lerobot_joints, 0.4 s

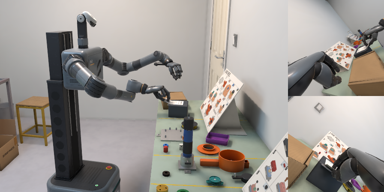R joints 59 55 -86 118 -17 -74 106, 603 -55 89, 64 2 -77, 77 3 64, 0, tips 17 40 122, 24 55 123, 6 55 124, -13 42 57. L joints 15 59 2 107 96 -52 -30, 619 280 159, 37 -38 -85, -59 61 -53, 12, tips 17 -33 124, 25 -61 125, 6 -61 124, -13 -40 67. Torso joints 539. Base. Camera 867 -1695 582, -23 93 -27, 97 24 0
{"right_j1.pos": 58.9, "right_j2.pos": 55.0, "right_j3.pos": -86.0, "right_j4.pos": 117.9, "right_j5.pos": -17.1, "right_j6.pos": -73.6, "right_j7.pos": 106.1, "right_grip.pos": 0, "right_thumb_x.pos": 17.0, "right_thumb_y.pos": 39.6, "right_thumb_z.pos": 122.2, "right_index_x.pos": 24.2, "right_index_y.pos": 55.1, "right_index_z.pos": 123.5, "right_middle_x.pos": 5.6, "right_middle_y.pos": 55.4, "right_middle_z.pos": 124.1, "right_ring_x.pos": -13.4, "right_ring_y.pos": 41.6, "right_ring_z.pos": 57.2, "left_j1.pos": 15.4, "left_j2.pos": 58.6, "left_j3.pos": 1.9, "left_j4.pos": 107.4, "left_j5.pos": 95.6, "left_j6.pos": -52.0, "left_j7.pos": -30.2, "left_grip.pos": 13, "left_thumb_x.pos": 17.0, "left_thumb_y.pos": -32.6, "left_thumb_z.pos": 123.7, "left_index_x.pos": 24.8, "left_index_y.pos": -61.1, "left_index_z.pos": 124.6, "left_middle_x.pos": 5.6, "left_middle_y.pos": -61.2, "left_middle_z.pos": 124.5, "left_ring_x.pos": -13.1, "left_ring_y.pos": -40.2, "left_ring_z.pos": 66.9, "t1.pos": 539.1, "forward.pos": 0.0, "left.pos": 0.0, "turn_left.pos": 0.0}

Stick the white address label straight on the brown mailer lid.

{"right_j1.pos": 60.5, "right_j2.pos": 56.1, "right_j3.pos": -83.5, "right_j4.pos": 119.4, "right_j5.pos": -13.4, "right_j6.pos": -73.6, "right_j7.pos": 103.5, "right_grip.pos": 0, "right_thumb_x.pos": 17.6, "right_thumb_y.pos": 44.4, "right_thumb_z.pos": 121.2, "right_index_x.pos": 24.2, "right_index_y.pos": 51.5, "right_index_z.pos": 123.1, "right_middle_x.pos": 5.6, "right_middle_y.pos": 49.7, "right_middle_z.pos": 121.6, "right_ring_x.pos": -13.3, "right_ring_y.pos": 41.7, "right_ring_z.pos": 56.9, "left_j1.pos": 15.4, "left_j2.pos": 58.6, "left_j3.pos": 1.8, "left_j4.pos": 107.5, "left_j5.pos": 95.6, "left_j6.pos": -52.0, "left_j7.pos": -30.1, "left_grip.pos": 13, "left_thumb_x.pos": 17.0, "left_thumb_y.pos": -32.4, "left_thumb_z.pos": 124.1, "left_index_x.pos": 24.7, "left_index_y.pos": -61.3, "left_index_z.pos": 124.6, "left_middle_x.pos": 5.6, "left_middle_y.pos": -61.4, "left_middle_z.pos": 124.5, "left_ring_x.pos": -13.1, "left_ring_y.pos": -40.2, "left_ring_z.pos": 67.2, "t1.pos": 539.1, "forward.pos": 0.0, "left.pos": 0.0, "turn_left.pos": 0.0}
